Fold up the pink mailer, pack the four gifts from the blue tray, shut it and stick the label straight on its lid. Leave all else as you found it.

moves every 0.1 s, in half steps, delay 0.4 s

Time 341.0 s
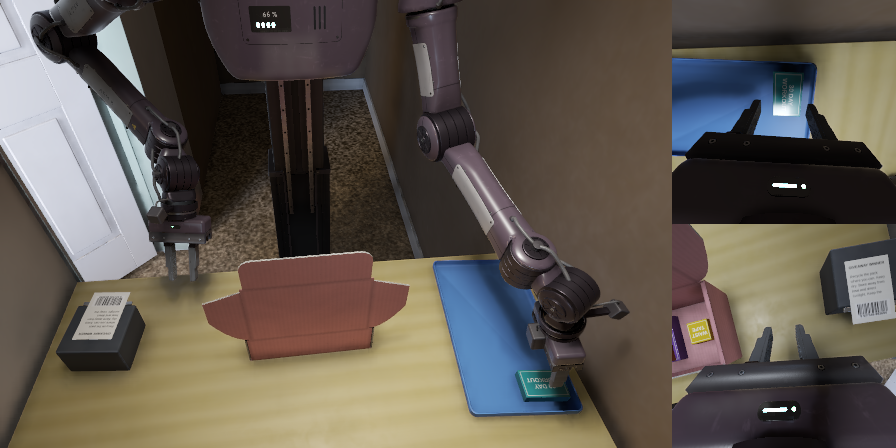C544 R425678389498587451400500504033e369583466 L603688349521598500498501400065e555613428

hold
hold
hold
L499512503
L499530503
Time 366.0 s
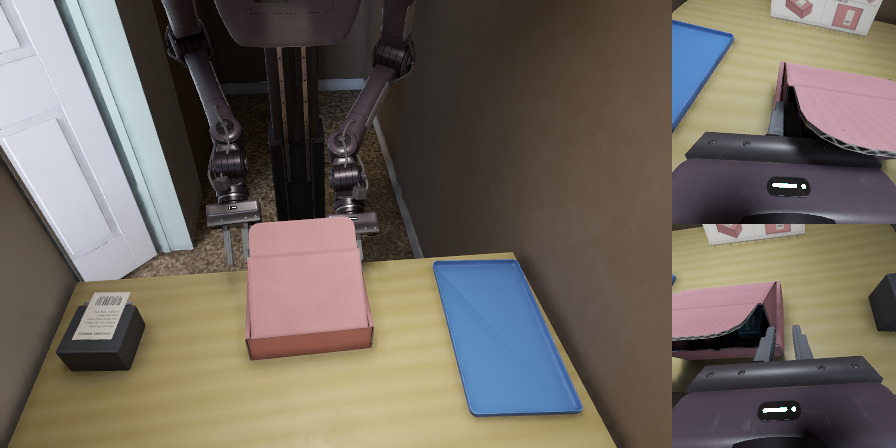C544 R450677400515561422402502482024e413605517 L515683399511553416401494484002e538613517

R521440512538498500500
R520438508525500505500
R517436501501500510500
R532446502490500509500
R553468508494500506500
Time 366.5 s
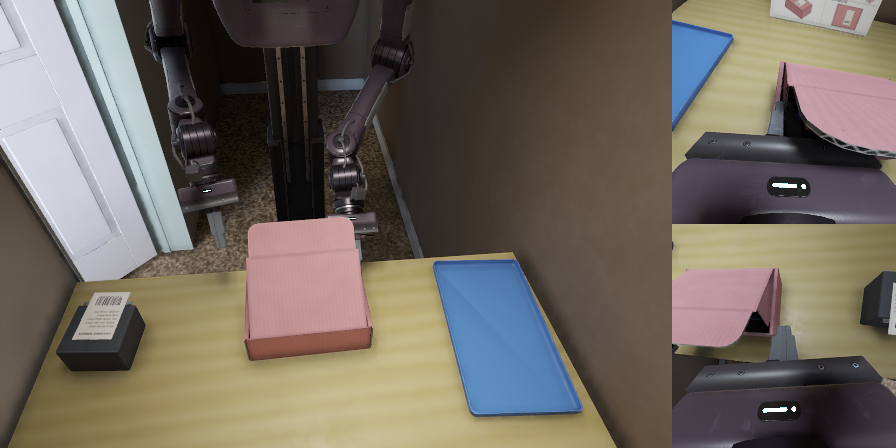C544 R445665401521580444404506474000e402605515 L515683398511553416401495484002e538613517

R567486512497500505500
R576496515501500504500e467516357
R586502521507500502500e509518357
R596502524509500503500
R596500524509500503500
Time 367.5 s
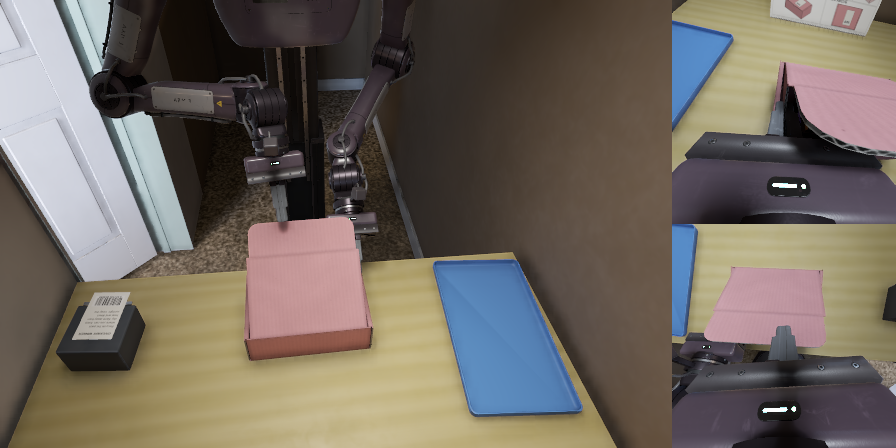C544 R480651406512588455403500474000e391609458 L515683398511553416401495484002e538613517

hold
R498500501
R500498500502500499500
hold
hold
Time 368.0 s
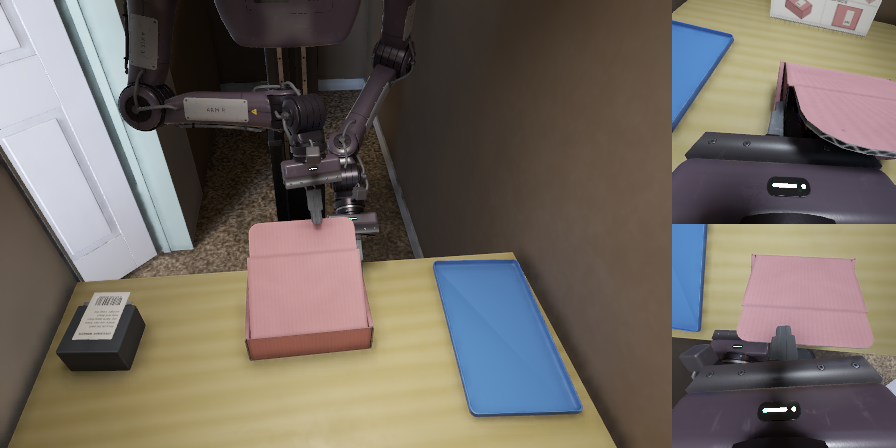C544 R494656409510591460403499474000e406613452 L515683398511553416401494484002e539613517

L500500500500500500522
hold
hold
hold
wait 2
L499498503
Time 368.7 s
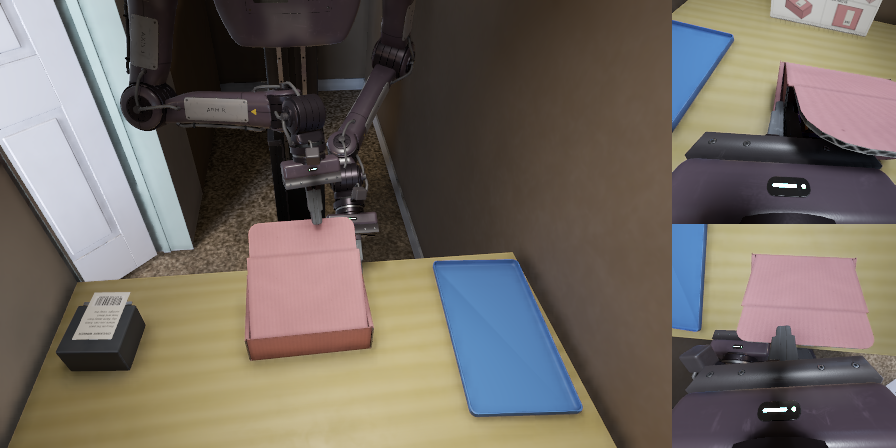C544 R494656409511591461404500474000e407613453 L515683399511553416401495484002e538613517

L499494509
L497488518
L499480530
L503472543502502499500
L527474544510510499500
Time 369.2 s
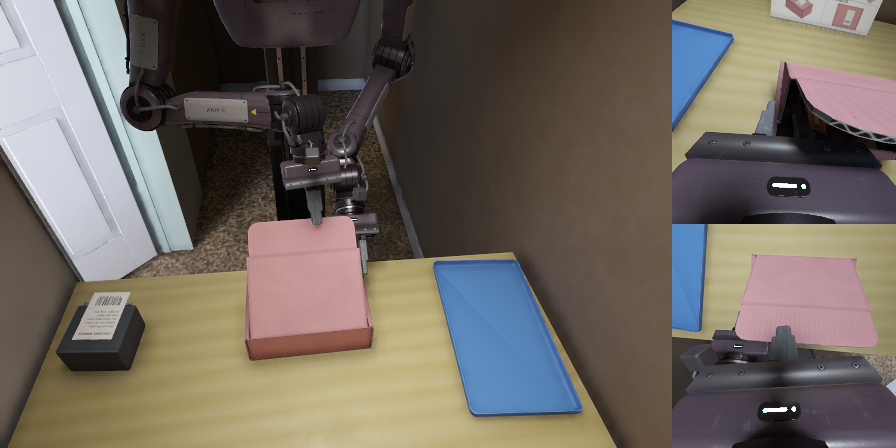C544 R494656409511591461404500474000e407613453 L515684398511553416401494484024e538613517

L559480534518520496476
L569486518525524492500
L554494506529522491500e579482490
L536498493530518488500
L520502483531516486500
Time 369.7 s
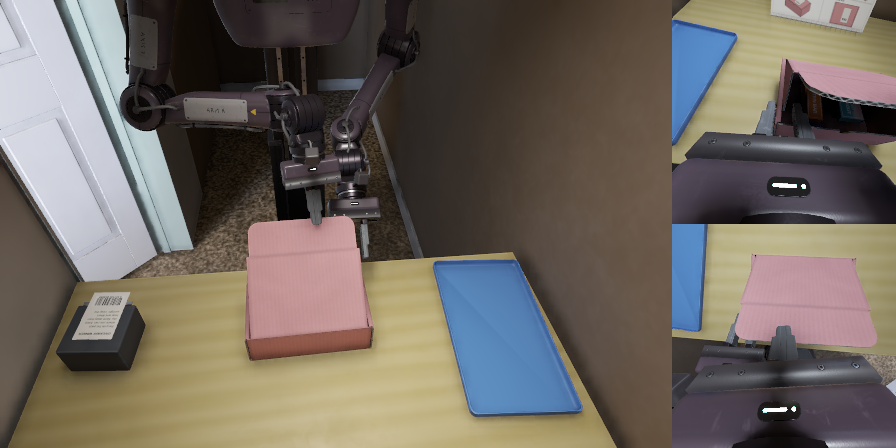C544 R494655409511591461404500474000e407613453 L517678407508556418401495487024e544609525

R495502504 L508504480531514486500
R496508506 L503506478531514486500
R497518511503500501500 L500508475531516486500
R497528516505500503500 L498508469529520486500
R497538518507500502500 L499508465527524491500
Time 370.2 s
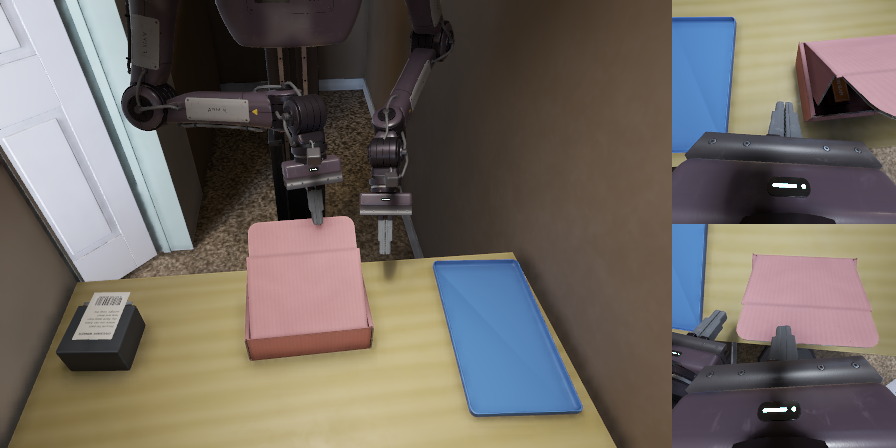C544 R494656409511591461404500474000e407614453 L531677407500576435400506507000e562606522

R498544520509500501500 L496506461522528497500
R496548520509500501500 L494504460514532504500
R495548518507498502500 L492504461507534510500
R495550516509500503500 L492506463506534513500
R496550514509500503500 L492504463505534515500
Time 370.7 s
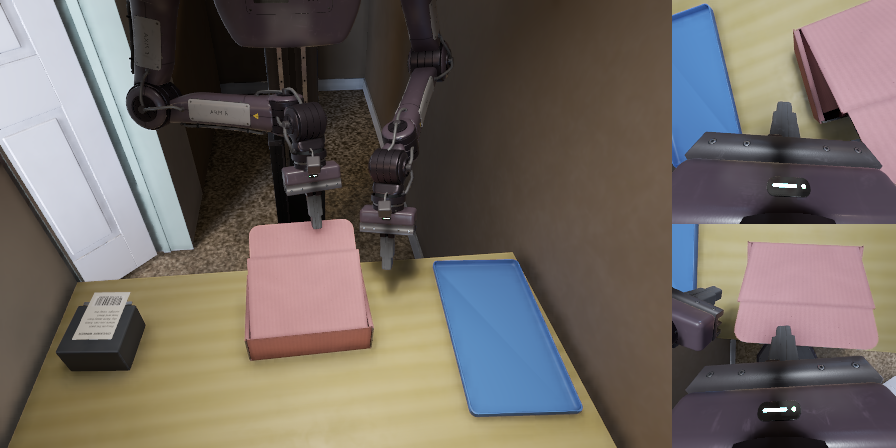C544 R494661411510593463403500474000e408615459 L531679400502590456404515525000e558613506

R496546514509500503500 L488508462503534516500
R497542511509500503500 L482512464501534516500
R499532509507500502500 L478518471500526513500
R498520507504500501500 L474524483500514506500
R497508505 L480520496501506502500
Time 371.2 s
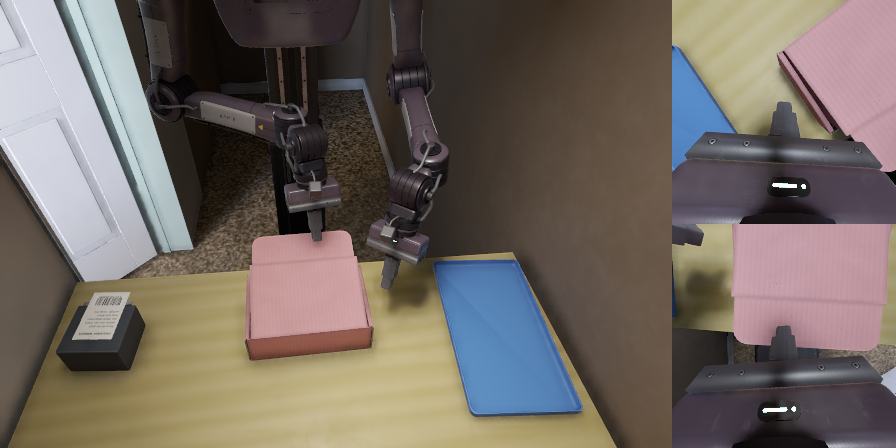C544 R493676416507596473404500473000e413618472 L530681387482593469418503557000e544618490

R497502505 L490508501
hold
hold
hold
hold
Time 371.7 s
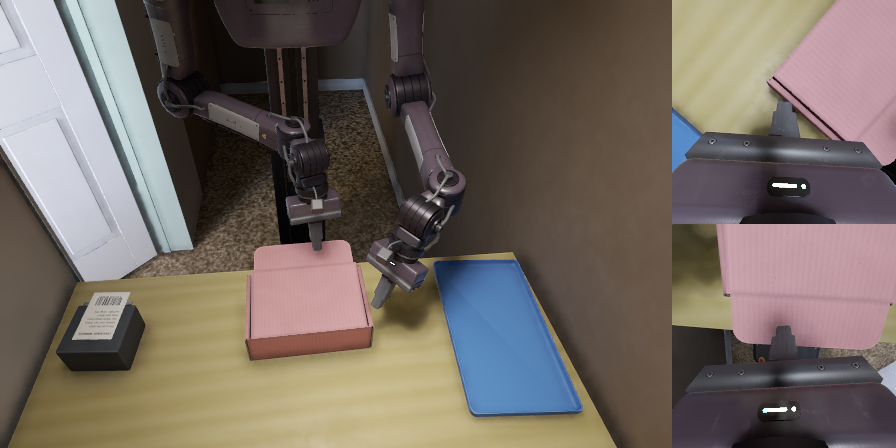C544 R493684418506597478404500473000e417619477 L524687380468591475431495572000e543617477

hold
R497500499 L498496501
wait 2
L496500501
L494510500
R499504503 L494518500
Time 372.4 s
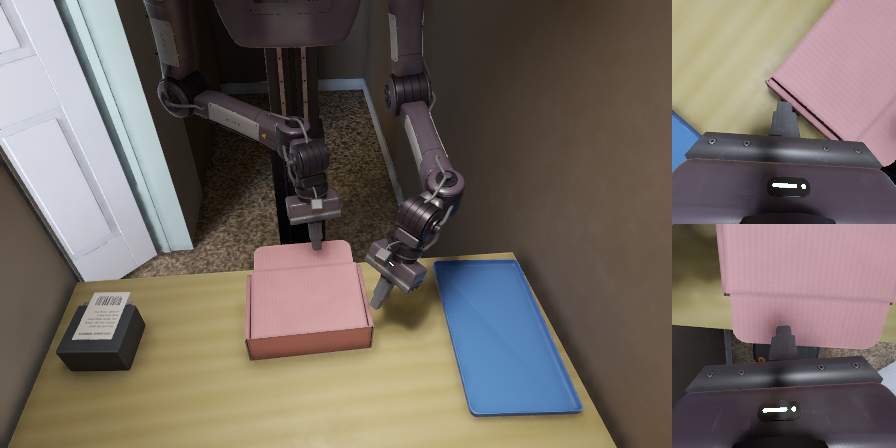C544 R493684418506597478404500473000e417619477 L524687380468591475431495572000e543617477

R496532506504500501500 L496520501
R492560509511500503500 L497520503
R494566506514500504500 L499520504
R496562501514500504500 L499520504
R497564497514500504500
R498556486510500505500
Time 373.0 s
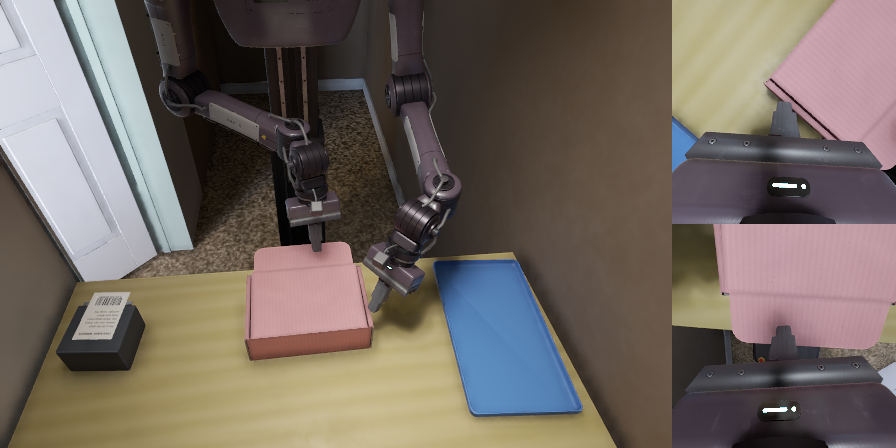C544 R493685418506598479404500473000e418619479 L523689380468591475431495572000e544617476

R500542479
R505514469502500499500
R505486471
R505464475
R504444480495500497500
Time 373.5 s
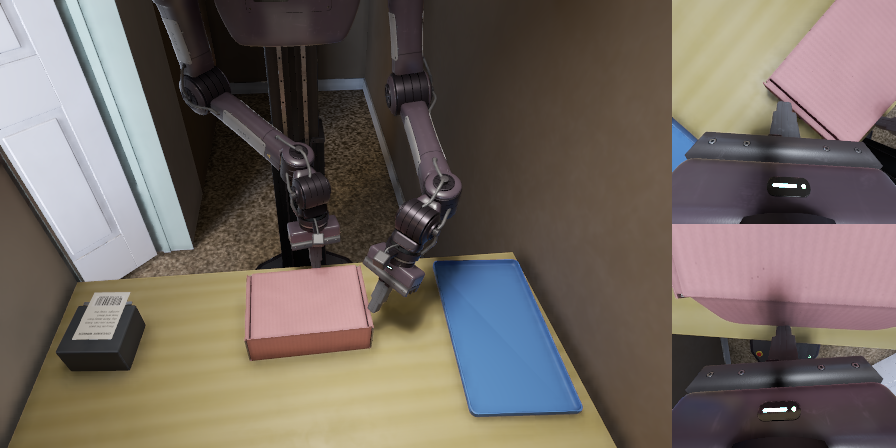C544 R492702418502600491404499474000e429618479 L523689380467590473431496572000e544617476

R505434482491500497500
R503432484491500497500
R504438480491498497500
R507458468491498497500
R506478460
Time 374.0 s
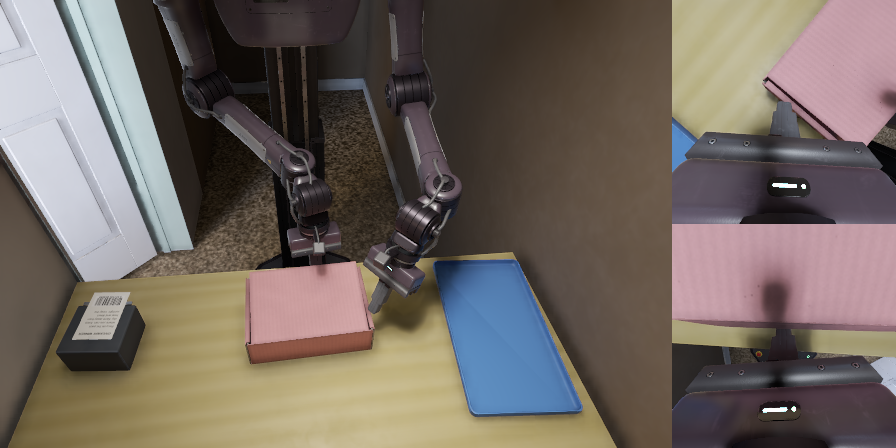C544 R492698412502600491403500474000e430618477 L523689379467590473431496572000e544617476

R505490471497500499500
hold
hold
hold
R499506492497498499500
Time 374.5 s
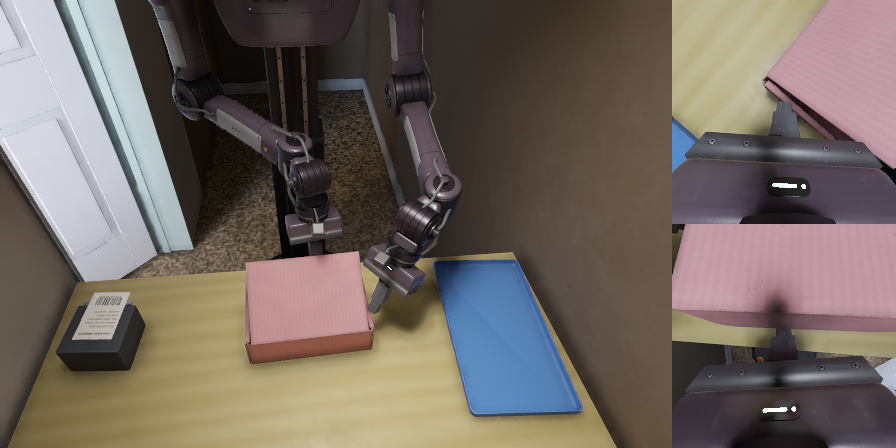C544 R493686406504599484404500473000e426619474 L523689379467590473431496572000e544617476

R498514488497496499500
R498518492
R499516496 L499518509
R497510499 L499506509
L501488508
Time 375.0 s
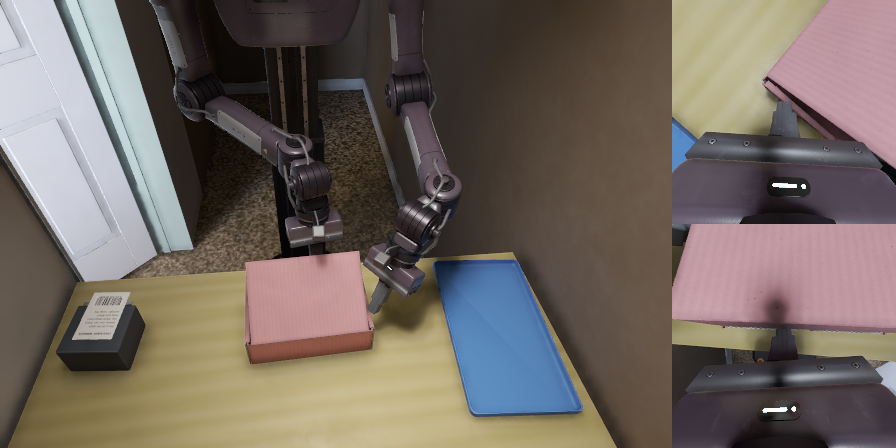C544 R494686404505599484404500473000e427619473 L523689379467590473431496572000e544617476

L502454506504498499500
L502422499e470502499
R497510503 L485424499500498500500
L463442497
L437474495
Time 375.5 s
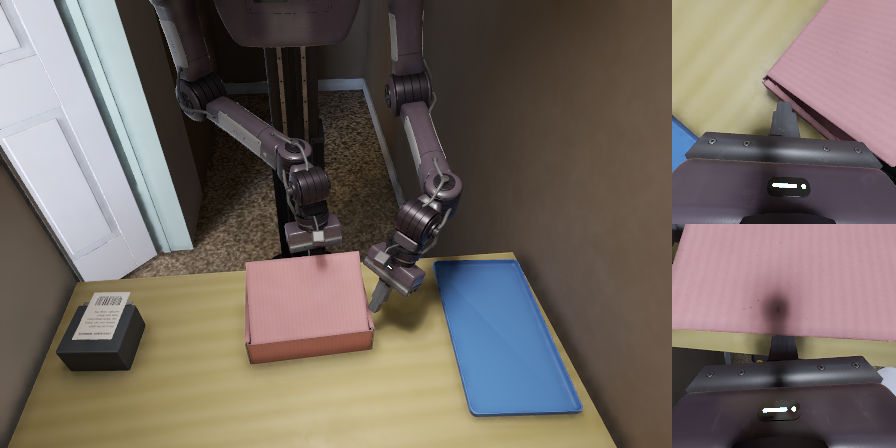C544 R493688403505598483404500472000e428619474 L523689379467591474430496572000e543617476

L422502498
L446524509
L481536519
L498534520
R497506505 L498536520502500499500
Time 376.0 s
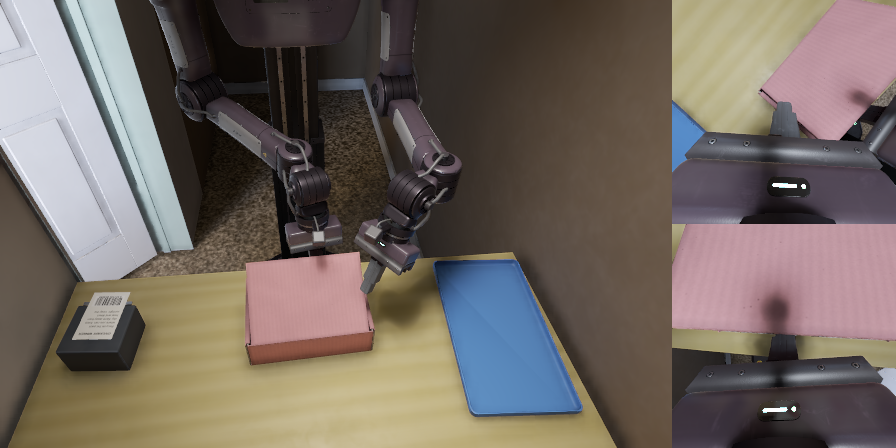C544 R494688403505598483404500472000e428619473 L516672379468591474429495571000e535618476

R495490516497500499500 L498530513
R490470526493498498500 L499522509
R478450522489492497500 L499522509
R461446515488486495500 L499520509
R446456501487482494500 L499518504
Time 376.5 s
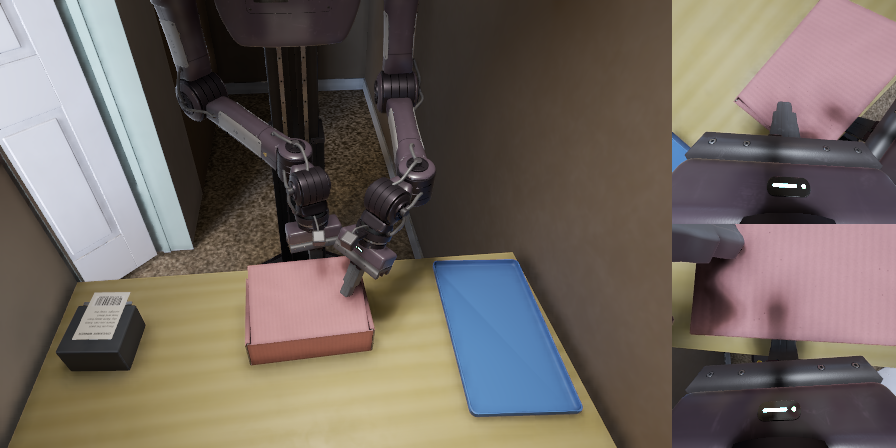C544 R494688403505598483404500472000e428619474 L509680383468591474429495570000e538618480

R441472494488482495500 L499516503
R461486496493490498500 L499512503
L498508501
L500506500
hold
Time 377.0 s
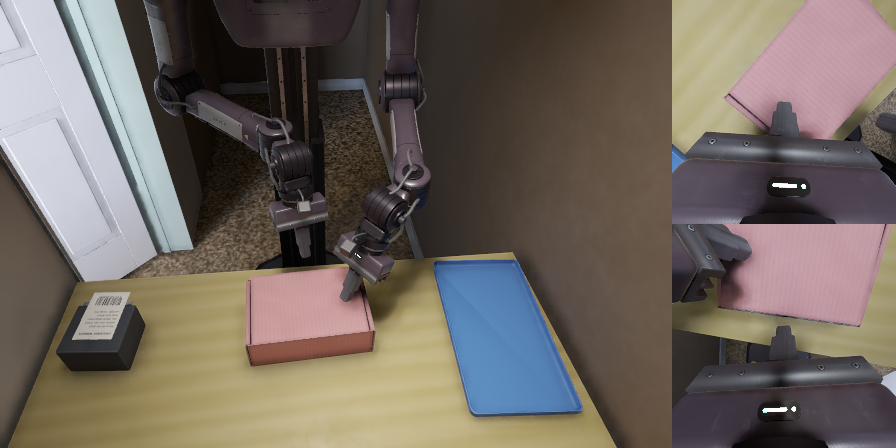C544 R485677407511596474407500463000e413618480 L509686384468591474429495570000e540618481

L501502502
hold
hold
hold
R501500502
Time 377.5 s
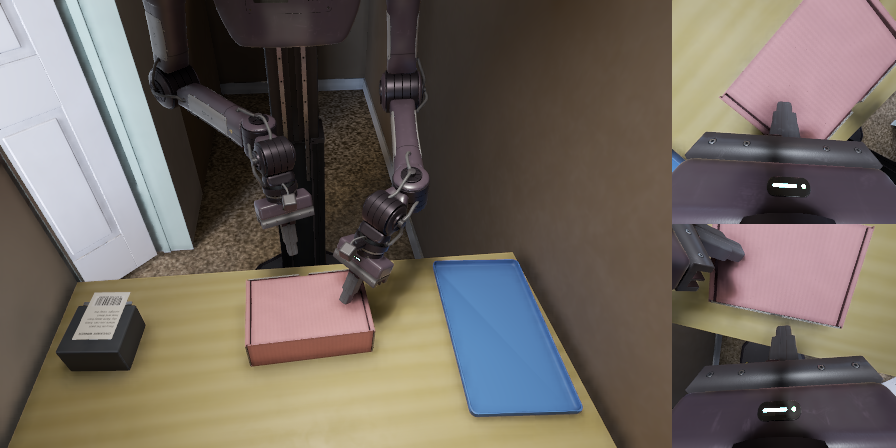C544 R480675406513595472409500459000e410617484 L508688384468591474429495570000e540618481

hold
R501500502
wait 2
R482502502497492499533 L501490502
R460504500495486497500 L502474499500498500500
R433504500492476494500 L504452492496490499500
R410506501489468493500 L506442486492480501500
R398508503488466495500 L509450482490476501500
R396510502488466495500 L510464480492476501500
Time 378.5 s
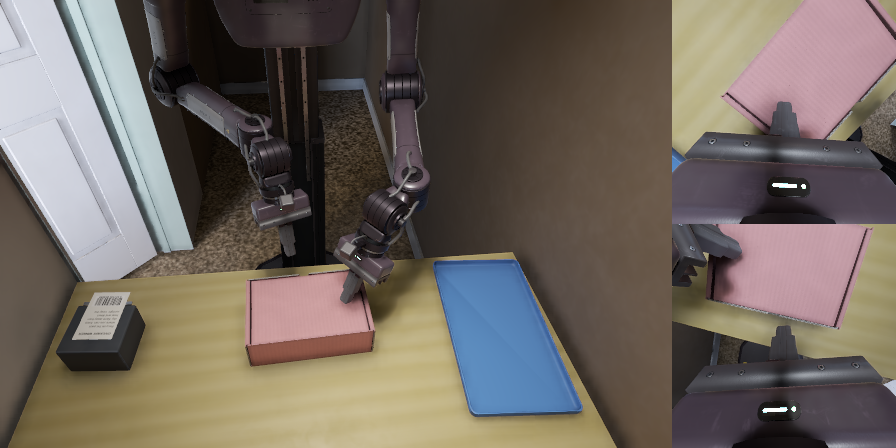C544 R478676406514595472411500455000e409617486 L509686384468591475429495570000e540618481

R397510499485468500500 L511478482494482500500
R401510498481470506500e473488515 L506488487496488499500
R405508497476474510500e452484515 L503494495
R411506497473478513500e445476520 L499498503498498501500
R419504497472482517500e448472523 L499498504
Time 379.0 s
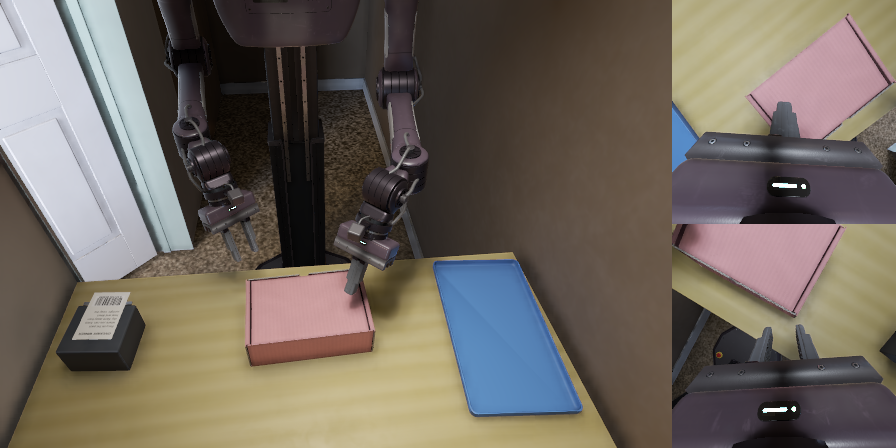C544 R452678407528591468428497431033e415611508 L511674379473589463417499556000e539619485

R427504496471484520500e459472524
R434504496469488521500
R437502495469490521500
R442502496469492521500
R446502496469494521500
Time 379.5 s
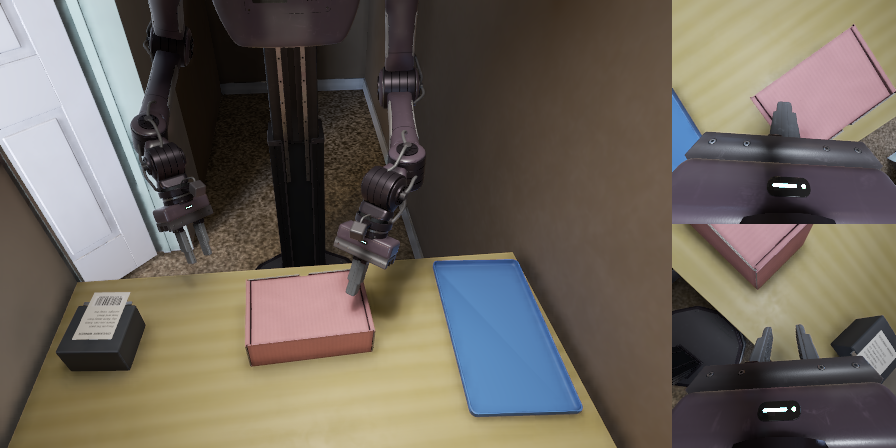C544 R428680406525585453447471420033e403605514 L511673378475588460415500552000e540619486

R449500497469494522500
R449498497469496522500
R451498497469496521500
R453498496469496521500
R453498496469496521500
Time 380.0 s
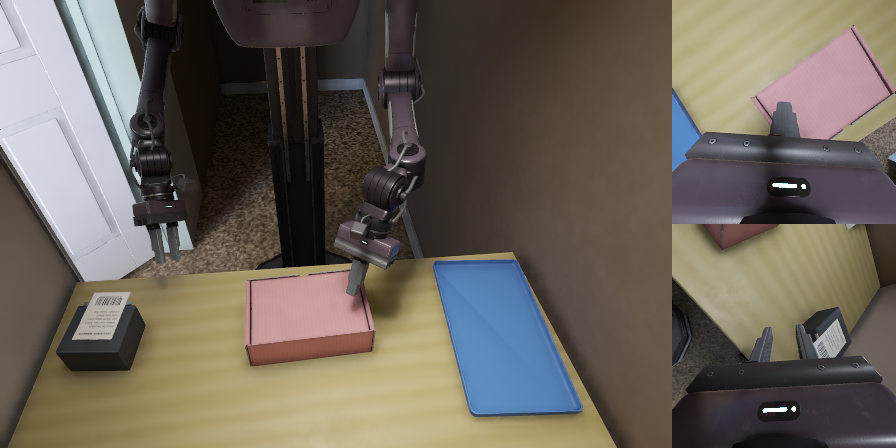C544 R412681404515573434461443428033e397599520 L511673378475588460415500553000e540619486

R453498498469494521500
R453498498469494521500
R454500494469496521500
R456512481471496520500
R463526470474496517500
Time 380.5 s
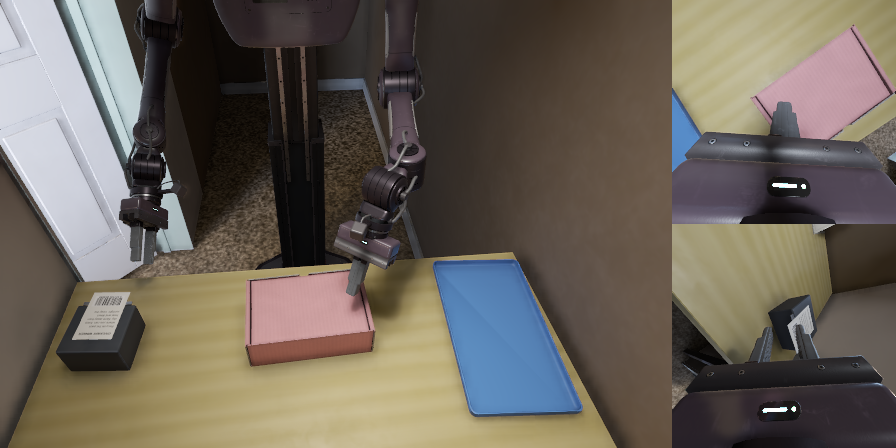C544 R397681403505551414481416449033e397597522 L511673378475588460415500553000e540619486

R479532467484498509500
R495528472495500504500
R501516485
hold
hold
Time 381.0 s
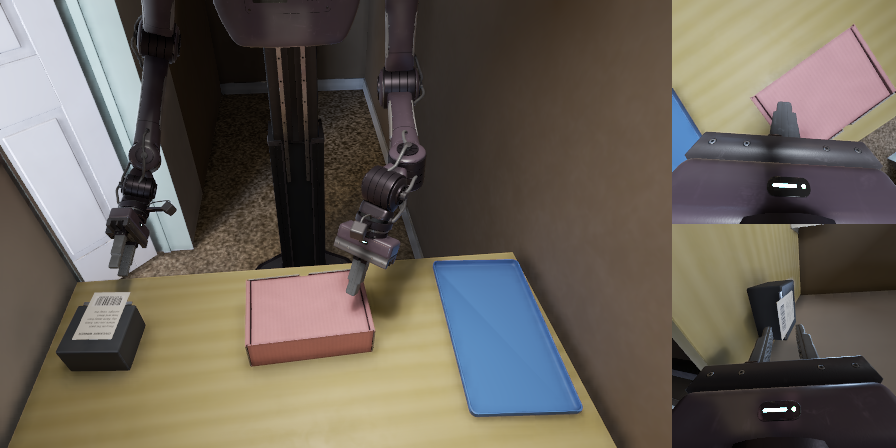C544 R385685398502527404500404473033e396603513 L511673378475588460415500553000e540619486

hold
hold
hold
L503500501
L504500501
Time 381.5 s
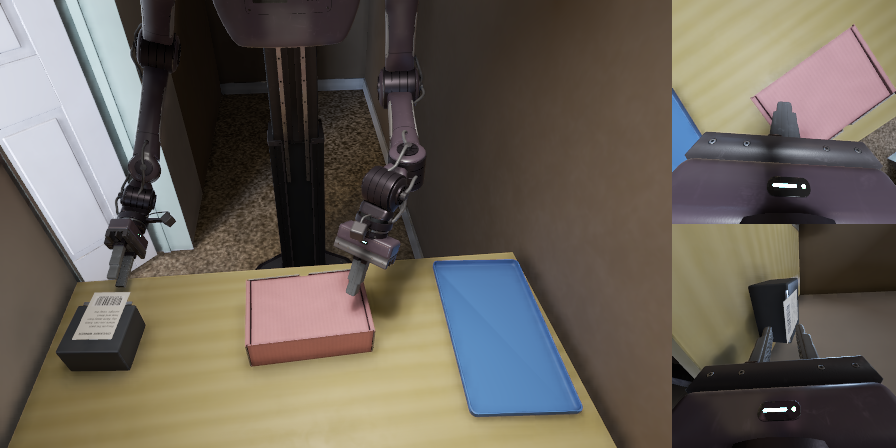C544 R385688395502526403500403474033e397607507 L511673378475588460415500553000e540619486

hold
hold
hold
R502500487498500501494
R503500470
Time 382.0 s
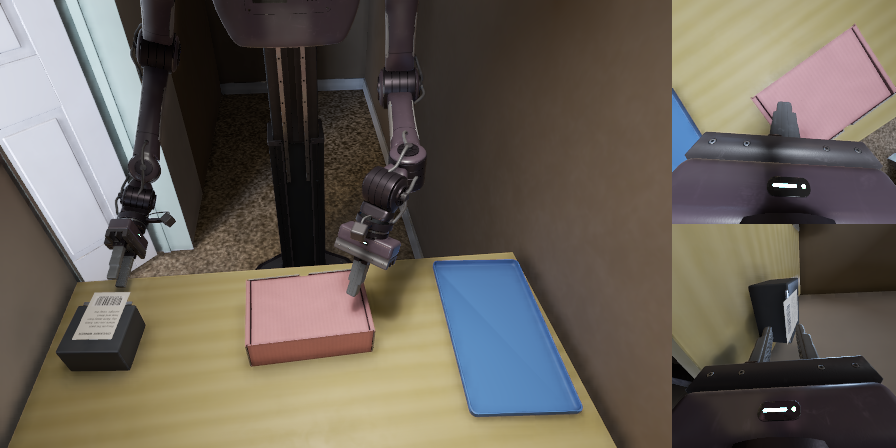C544 R385688395502526404500403474033e397607507 L512673378475588460415500553000e540619486

R503498463
R501496464
R500496475
R501496485
hold
R502496499
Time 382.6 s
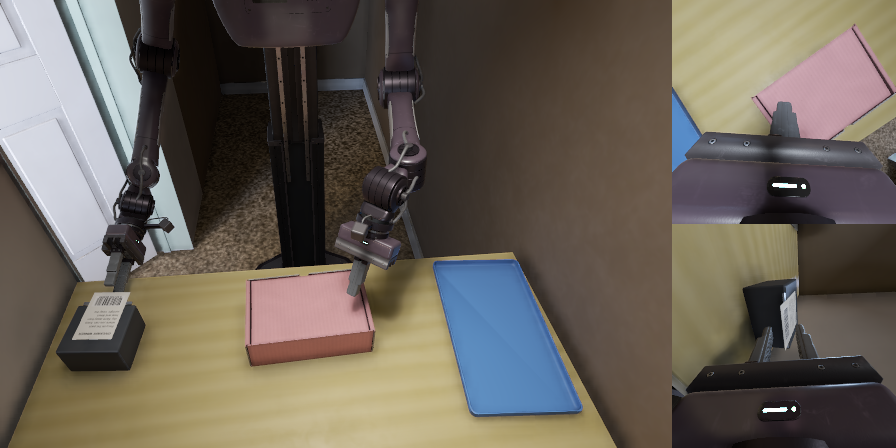C544 R385688389502525403500403475027e397609503 L512673378475588460415500553000e540619486

R501498502500500500473
R501498502
hold
hold
hold
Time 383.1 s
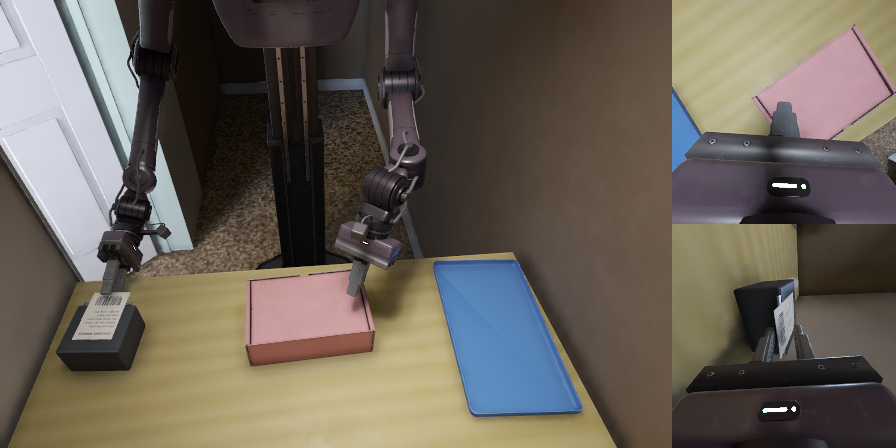C544 R385688385502525403500403475027e396609500 L512673378475588460415500553000e540619486

hold
hold
hold
R501492504
R502482508
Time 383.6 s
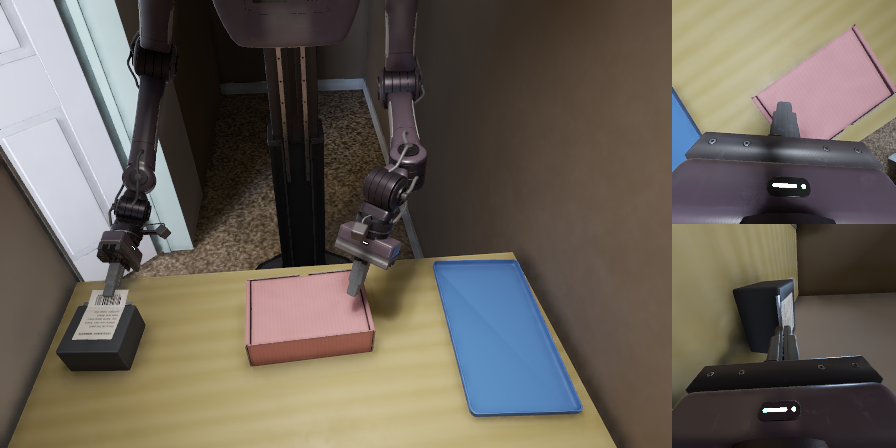C544 R385688385502525403500403475000e396609500 L512673378475588460415500553000e540619486

R501460516
R502438527e494472552
R515426533e497466562
R532426534500498500500e502464560
R564452522e515480541
R588480507498496501500e529500518
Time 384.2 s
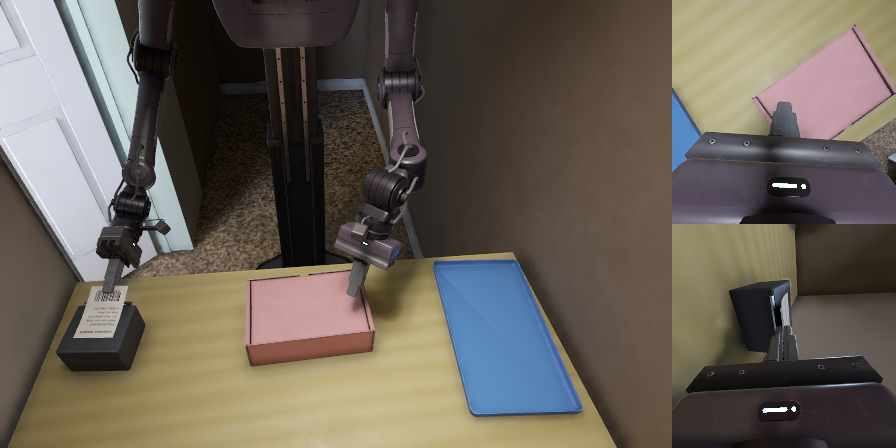C544 R385684386502526403500403474000e395607505 L512673377475588460415500553000e540619486

R601496501496496499500e536512507
R603498501496496499500e539514502
R602500503498496501500
R602500503498496501500
R601500501497496499500
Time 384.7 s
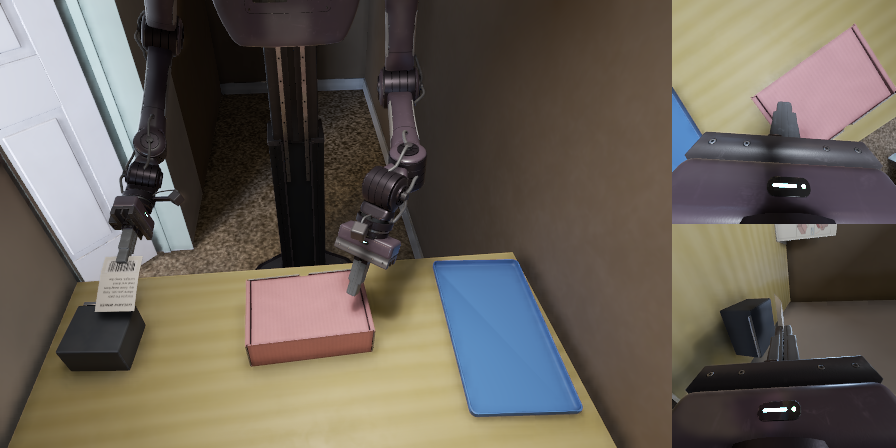C544 R398670392504526404501403474000e399601518 L512673378475588460415500553000e540618486

R601500501497496499500
R602502503498496501500
R599502502498496501500
R599502502500496500500
R599500502500496500500
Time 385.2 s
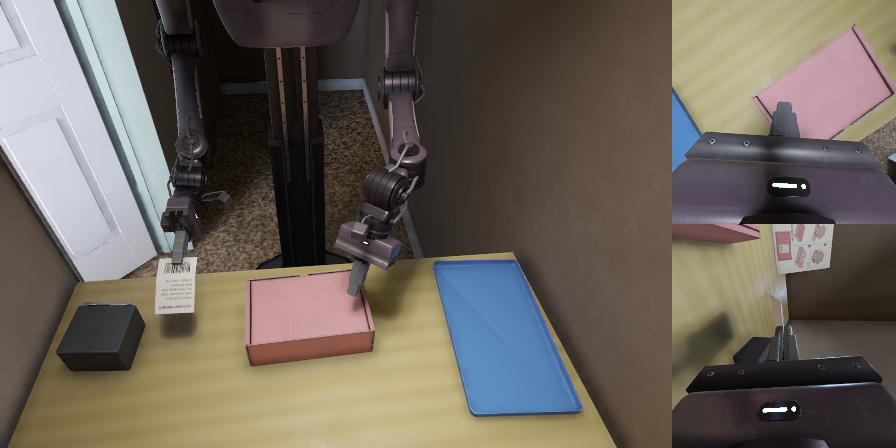C544 R423670392507524403501403476000e409605517 L512673378475588460415500553000e540619486

R600500504497496499500
R602500503497496499500e555510482
R599502502498496501500e545510477
R593500502498496501500e524516465
R570500501e508516466
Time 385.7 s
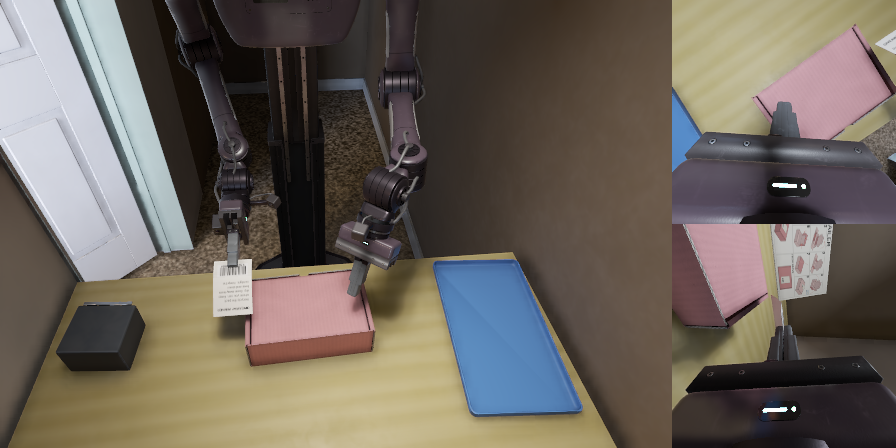C544 R454670391510523403503403477000e421608514 L512673378475588460415500553000e540619486

R544500501500498500500e504512473
R520500502
L497498503
R499498503
hold
